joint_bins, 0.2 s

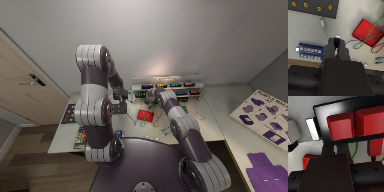R joints -30 84 3 53 -3 32 15, 542 81 40, 13 5 -99, 29 -96 -1, 13. L joints 13 29 13 118 -1 16 5, 403 269 228, 7 2 -100, 29 -96 0, 11. Torso joints 837. Base. Camera 15 19 904, 57 13 -81, 22 -97 0

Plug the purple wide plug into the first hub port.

128 127 128 129 128 127 128 0 128 128 128 128 128 128 128 1 128 128 128 128
